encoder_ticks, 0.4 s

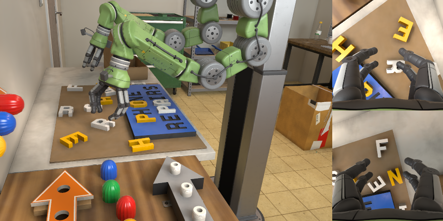R joints 6 -15 78 56 140 120 -123, 578 -250 942, 37 -3 -93, -24 -97 -6, 77, tips 18 -47 147, 18 46 147, -18 46 147, -18 -46 147. L joints 1 -13 63 71 126 130 -86, 550 232 909, 30 12 -95, 79 -59 17, 47, tips 18 32 146, 18 -30 146, -18 -31 146, -18 30 146. Torso joints 681. Base. Camera 610 1105 1292, -26 -88 -39, -96 26 6
2120,1874,2937,2687,3637,3413,651,77,18,-47,147,18,46,147,-18,46,147,-18,-46,147,2055,1897,2765,2856,3485,3523,1075,47,18,32,146,18,-30,146,-18,-31,146,-18,30,146,681,0,0,2048

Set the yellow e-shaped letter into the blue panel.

2120,1873,2937,2687,3636,3414,651,77,18,-47,147,18,47,147,-18,47,147,-18,-47,147,2065,2143,2619,2665,3550,3346,998,46,18,31,146,18,-31,146,-18,-32,147,-18,31,147,681,0,0,2048
